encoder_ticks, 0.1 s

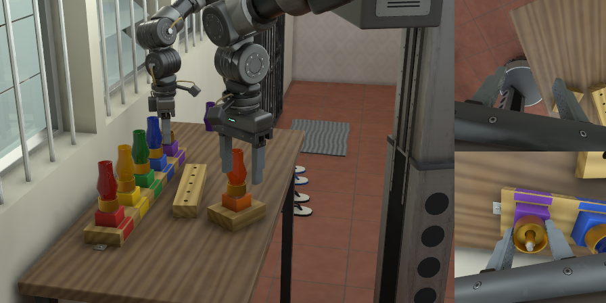R joints 65 26 -100 72 -63 -15 -47, 526 -241 884, 0 0 -100, -2 100 0, 43. L joints 88 55 -115 118 -67 -13 7, 409 369 1031, 0 0 -100, 60 -80 0, 67. Torso joints 945. Base. Camera 579 1465 1511, -12 -92 -37, -99 13 -1
2788,2344,916,2864,1331,1881,1515,43,3052,2679,745,3386,1282,1906,2125,67,945,0,0,2048

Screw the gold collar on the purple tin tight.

2752,2347,997,2846,1289,1845,1806,35,3052,2679,745,3386,1282,1905,2125,67,945,0,0,2048
